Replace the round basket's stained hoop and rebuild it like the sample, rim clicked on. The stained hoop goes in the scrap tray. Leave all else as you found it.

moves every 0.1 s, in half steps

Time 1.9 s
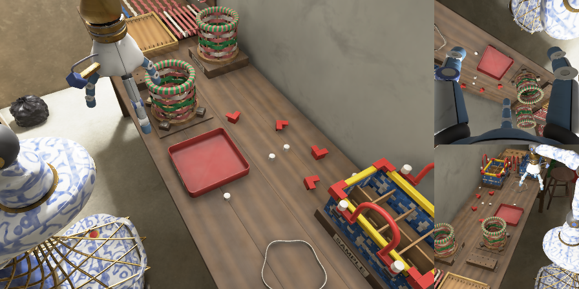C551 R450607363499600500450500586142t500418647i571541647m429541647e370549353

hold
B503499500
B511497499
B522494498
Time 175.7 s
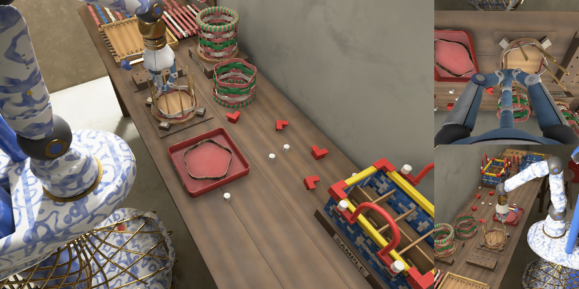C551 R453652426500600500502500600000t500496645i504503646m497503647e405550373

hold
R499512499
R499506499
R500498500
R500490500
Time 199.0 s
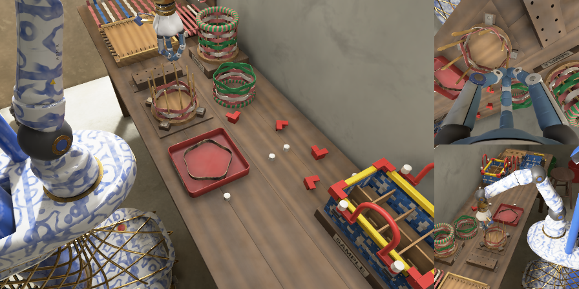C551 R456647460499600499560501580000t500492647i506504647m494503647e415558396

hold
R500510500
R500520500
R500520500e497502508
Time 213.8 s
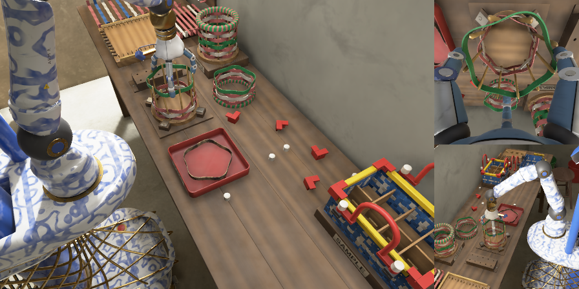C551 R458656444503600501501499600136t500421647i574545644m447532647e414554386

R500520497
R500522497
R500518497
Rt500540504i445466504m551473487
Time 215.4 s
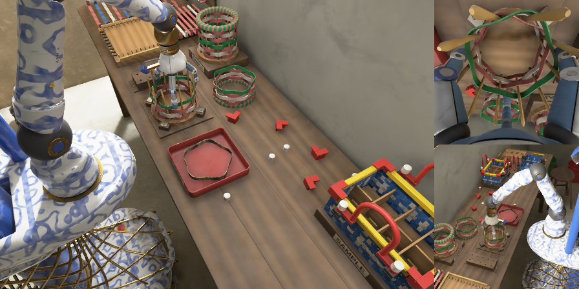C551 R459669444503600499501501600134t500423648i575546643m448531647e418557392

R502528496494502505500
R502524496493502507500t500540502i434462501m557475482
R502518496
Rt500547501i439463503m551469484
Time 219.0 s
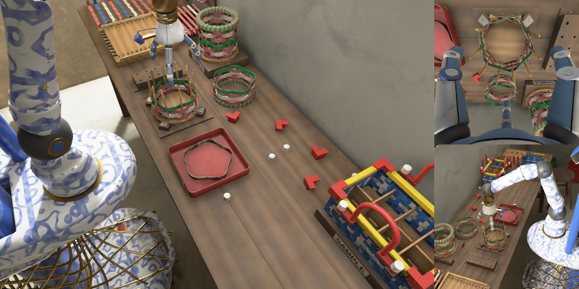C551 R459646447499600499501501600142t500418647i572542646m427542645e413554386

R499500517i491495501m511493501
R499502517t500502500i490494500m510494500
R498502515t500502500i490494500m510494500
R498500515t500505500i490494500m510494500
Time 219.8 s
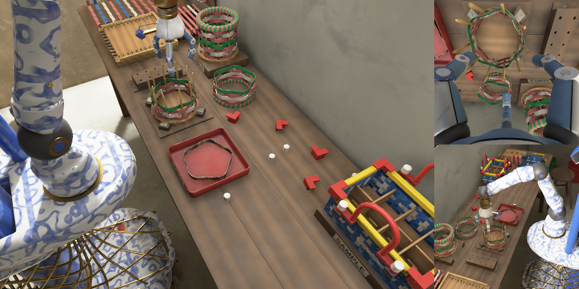C551 R458646454499600499501501600101t500435647i548527647m452527647e416556391

R498502515t500509500i490494500m511494500
R499502517t500509500i490494500m510494500
R499502517t500509500i490494500m510494500
R499500517t500510500i490494500m510494500
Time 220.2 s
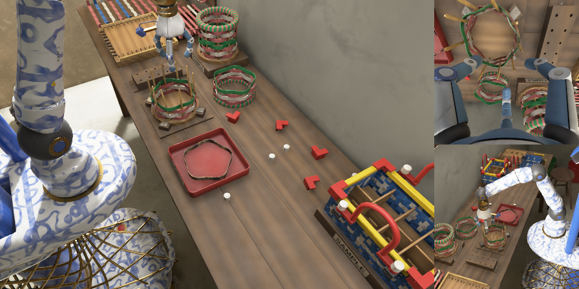C551 R458647458499600499501501600076t500446647i536521647m464521647e417557393

R498500515t500509500i489494500m511494500
R498502515t500512500i489494500m511494500
R498502515t500512500i489494500m511494500
R498500510t500512500i489494500m511494500
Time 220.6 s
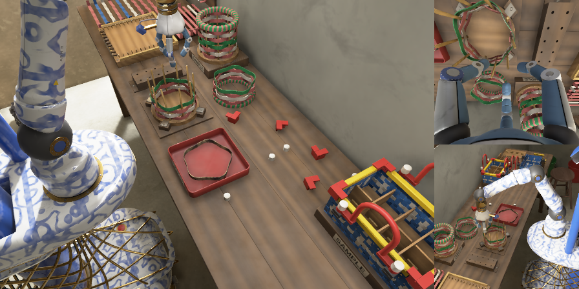C551 R457647462499600499501501600048t500460647i524514647m476514647e417559396

R500500503t500513500i489494500m511494500
Rt500513500i495497500m505497500
Rt500513500i495497500m505497500
Rt500513500i497498500m503498500
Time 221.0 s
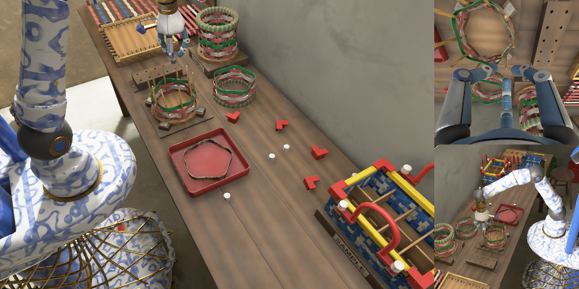C551 R457647462499600499501501600025t500475647i516509647m485509647e418559396

Rt500504499i494497498m506496498
Rt500502500i498499500m502499500
Rt500504500
Rt500514495i486492492m514492492
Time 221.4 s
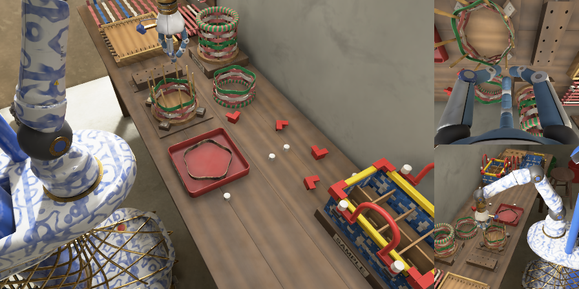C551 R457647462499600499501501600015t500481647i512507647m488507647e418559396

Rt500501500i501500500m499500500
Rt500500501i502501501
Rt500500502i501501503m499501503
hold
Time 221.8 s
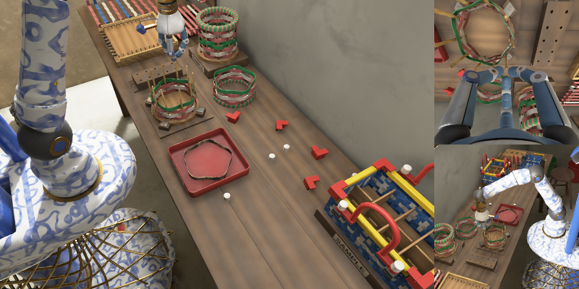C551 R457647462499600499501501600010t500486647i511506646m489506646e418559396

Rt500505500i496498500
Rt500505500i495497500m505498500
Rt500505500i495497500m505498500
Rt500505500m504498500
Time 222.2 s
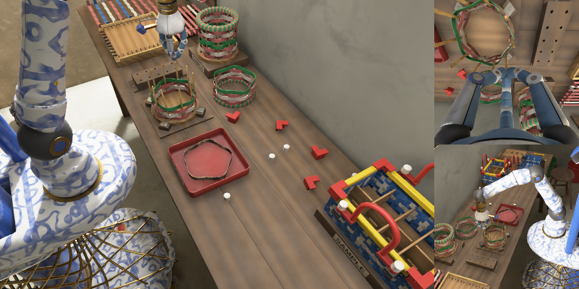C551 R457647462499600499501501600001t500491647i507504648m493504648e418559396

Rt500503499i496498498m504498498
Rt500505498i493496496m507496496
Rt500506497m508496496
Ri493496496
hold
R500504500m507496496
R500514500
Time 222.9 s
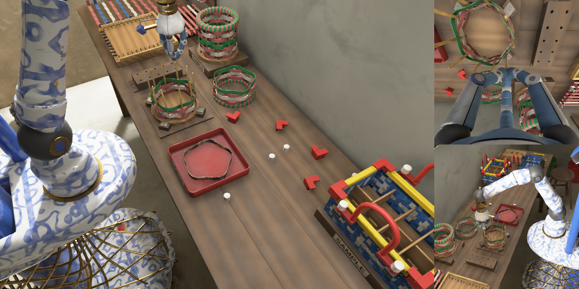C551 R457648462499600499501501600000t500493647i506504648m494504648e418559396

R501520499
R501518499
R499512499m506496496
R499508499
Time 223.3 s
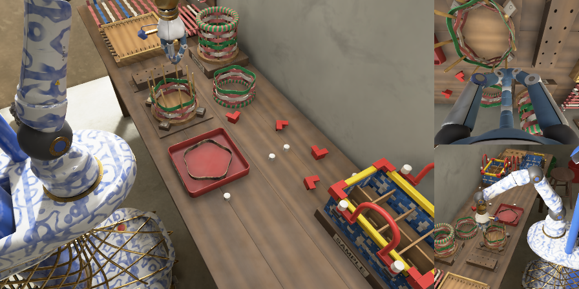C551 R457651462499600499501501600000t500494646i504503647m496502647e418559397

R499506496t500505497i492495495m507495495
R499510496m508496496
R499514499t500505497
R500518500t500505498i493496496
R500520500
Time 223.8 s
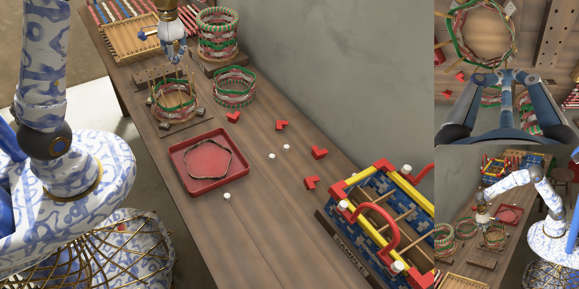C551 R457652461500600500501500600000t500495645i504503646m496502646e418559397

hold
R500520500
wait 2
R499512499
R499504499
R500496500
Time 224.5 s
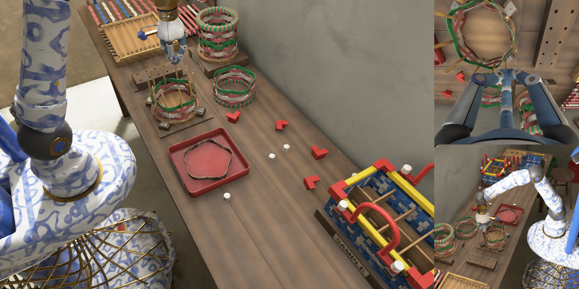C551 R457652461499600500501500600000t500495646i504503647m496502647e418559396

R500486497
R496478487
R494474473t500506497i491494495m509495494
R488484448t500507496i489493494m511494493
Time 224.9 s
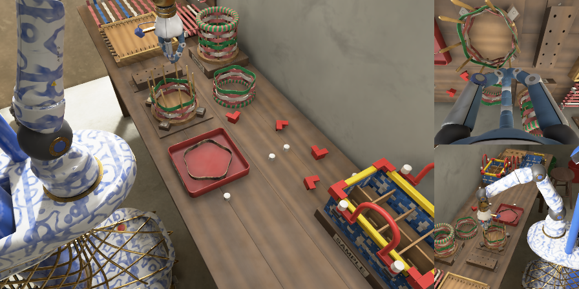C551 R456647457499600500501500600000t500493647i506504648m494503648e416557393

R484496428t500509495i488492492m512493492
R483500421i487491491m514492491
R481500420t500511494i486491490m515492490
R481500420t500512494i485491490m516491490
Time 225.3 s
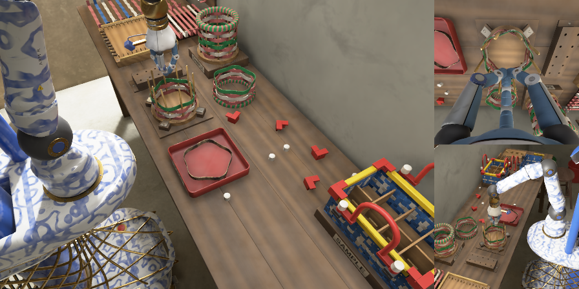C551 R452647439500600500501500600000t500493647i505504647m494503648e409552381

R483500424t500506497i492495495m509496495
R488500438t500504498i495496497m507497497
R491500454t500503498
R496500477m507497496
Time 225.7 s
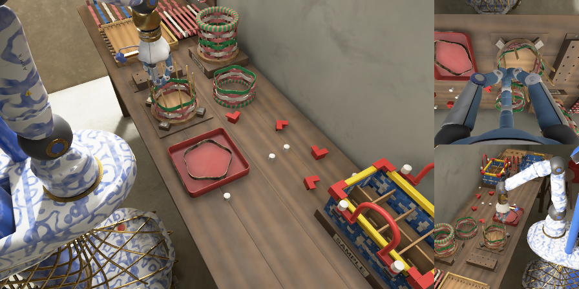C551 R449647427499600500501500600000t500492647i506504648m493503648e403549371

R497500494m507497496
R500500500
Ri495496496
R500502500m506497496
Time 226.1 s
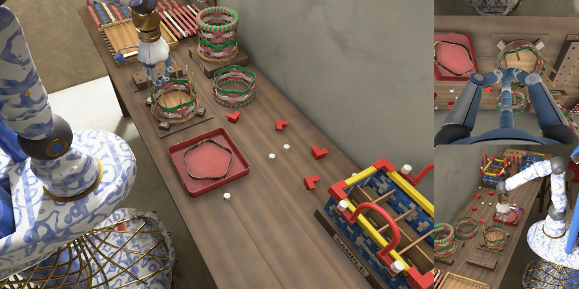C551 R449647427499600499501501600000t500492647i506504647m494503648e402549371

R501512501
R501520501
R500520500i495496497m506498497
R501514499
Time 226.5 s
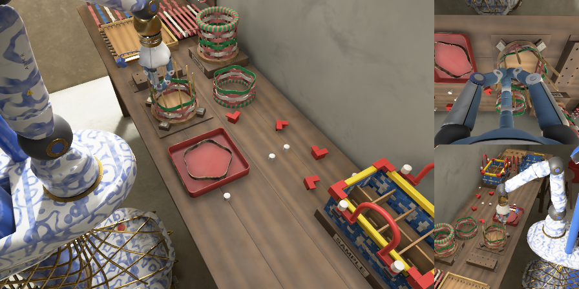C551 R449651427499600499501501600000t500492647i506504647m493503647e403549372

R506508497
R507502496
R509500495t500504497i494496496m506497496
R510500496i493496496m507496496
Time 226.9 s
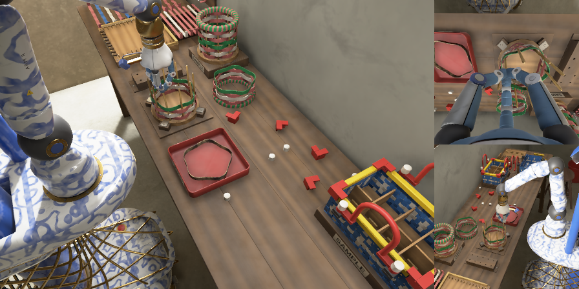C551 R451651426499600499501501600000t500494646i505502646m495502646e404550373

R510502496t500505498
R509502495i492496496
R504506496m507496496
R501512499m508496496
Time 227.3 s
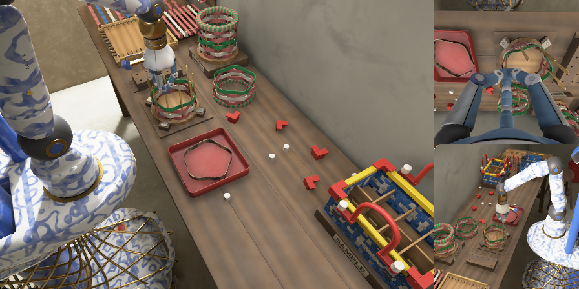C551 R453652426499600500501500600000t500495646i504502646m496502646e405550373

R500518500i492496496
R500522500t500505498
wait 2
R499514499
R499506499
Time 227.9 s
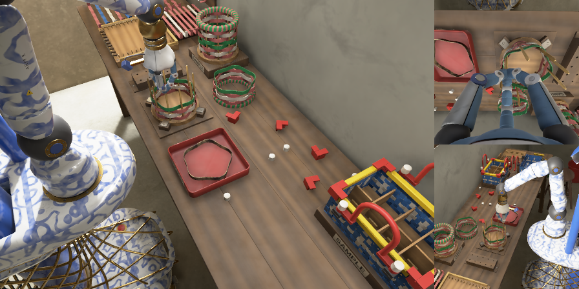C551 R453652426499600500501500600000t500496646i504502646m497503646e405550373

R500498500
R500490500
R499482499
R501476501t500504498i492496496m507495496
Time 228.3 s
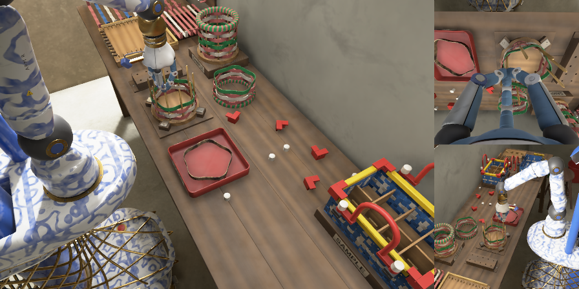C551 R453649425499600499501501600000t500494647i506503647m495503648e404550372

R514476512500496500500t500483506i512507504m488507504
R531480523500492500500t500443505i550529503m450529503
R556488538500486500500t500420495i570541494m430540494
R574496552500480500500t500429487i566539487m433538487
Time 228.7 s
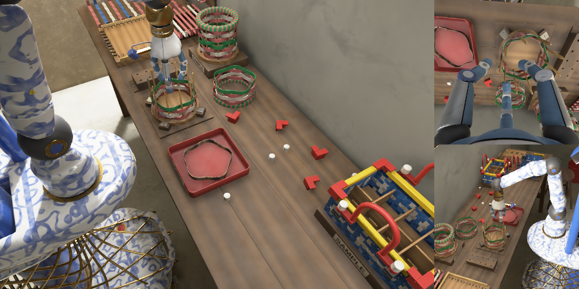C551 R460645431499600499495501600084t500446654i542524653m459524654e408551376

R585502558500476500500t500458484m458524484
R586502560501476499500
R587500561501476499500t500494496
R587500561501476499500
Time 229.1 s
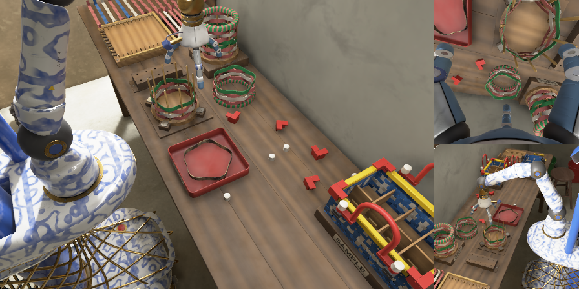C551 R478645444498600499477501597142t500405638i582547639m417548638e424558390

R587500561501476499500e564554559
R586500560500478497500e562564557
R585506561502478496500e567576556
R582516558503478497500
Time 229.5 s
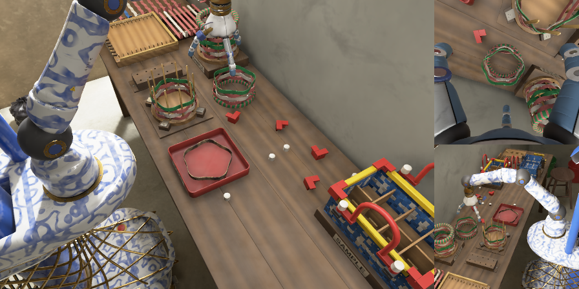C551 R495645456499600498462501593142t500403638i582548638m417548638e439573403

R566544546501482499500
R544572531501488499500
R522568515
R507548505
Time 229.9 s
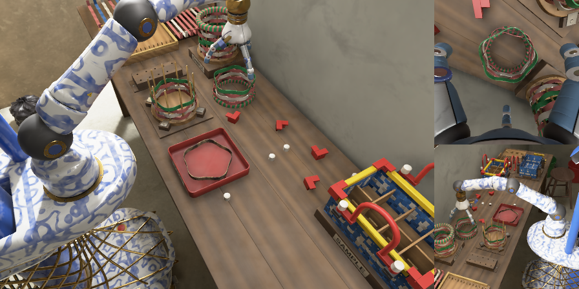C551 R508658465499600499451500587142t500404638i582548638m417548638e449588410

R500526500
hold
hold
hold
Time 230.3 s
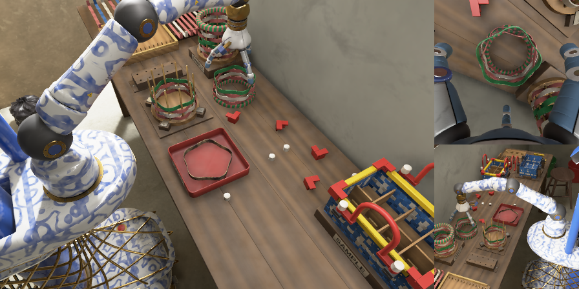C551 R508661465499600499452500587142t500404638i582548638m417548638e449588410

R500516500500498500500
R500534500
R500544500
R500546500
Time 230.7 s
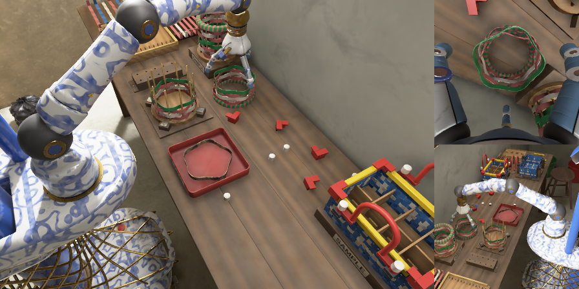C551 R508668465499600499451500587142t500404638i582548638m417548638e449590410

R500538500
R500526500
R500512500
hold
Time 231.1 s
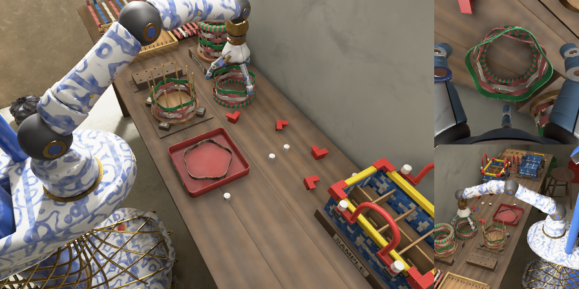C551 R508674465499600499451500587142t500404638i582548638m417548638e450591411

hold
Rt500504503i498498502m503499502
Rt500510507i493496506m508496506
Rt500513508i490494508m511494508
Rt500513506i489494507m510494507
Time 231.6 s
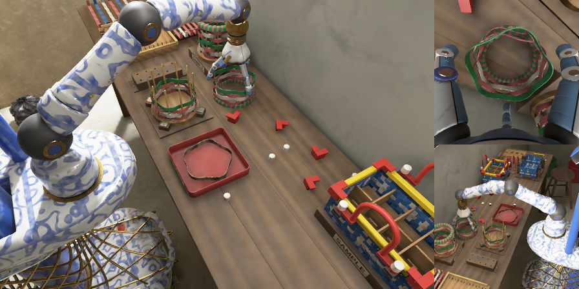C551 R508674465499600499451500587142t500412644i578545643m422545642e450591411

Rt500510503i487493504m510494505
Rt500507501i487493502m510494502
Ri490494500m509495501
Rt500497499i499500501m502499501
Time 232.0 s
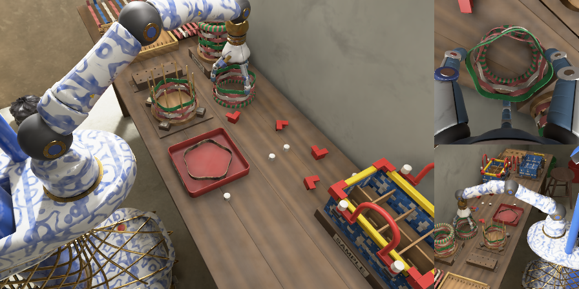C551 R508674465499600499451500587141t500421646i567538646m431540646e450591411

Rt500500501i489494504m512494505
Rt500510504i478488506m523488507
Rt500517504i469483504m532482505
Rm530485505
Ri470486504
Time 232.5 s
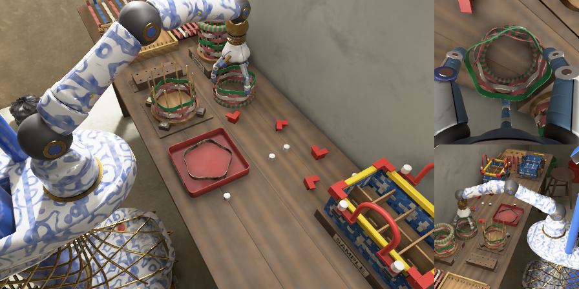C551 R508674465499600500451500587138t500420646i566536647m433537647e450591411

hold
hold
R499484499
R499464499
R500438500
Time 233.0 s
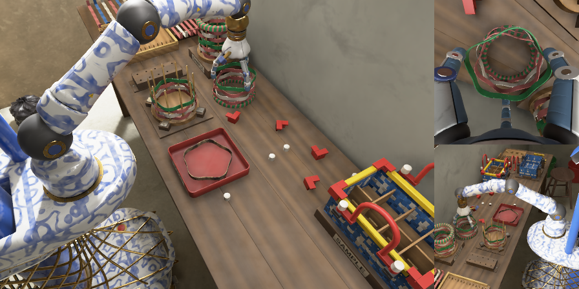C551 R508668465499600500451500587138t500420646i566536648m433537647e450590410

R499418499500502500500
R489408494500508500500
R474410489500516500500
R458436484499526501500
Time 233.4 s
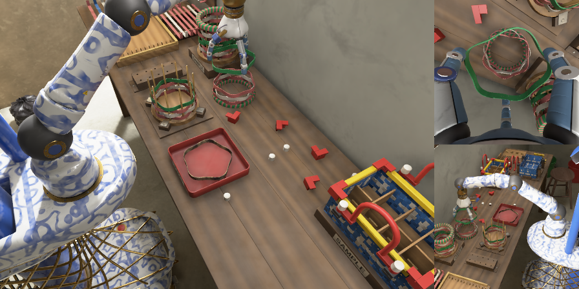C551 R504649463500600500459500591138t500420646i566536648m433537647e446583408

R450466480499532501500
R449486479500536500500
R447494477500536500500
R445498477499536501500i469487503m530487504
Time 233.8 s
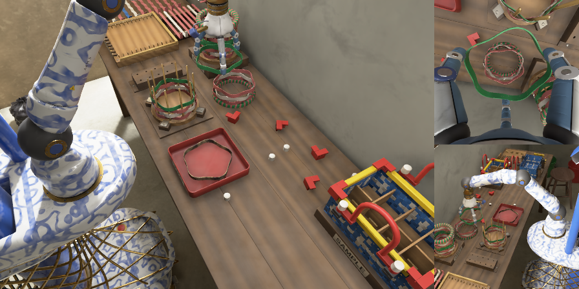C551 R492646458500600500485500599138t500420646i566536648m433537647e436571403

R446500479499536501500
R446500479500536500500
R447500477500536500500
R446500479499536501500
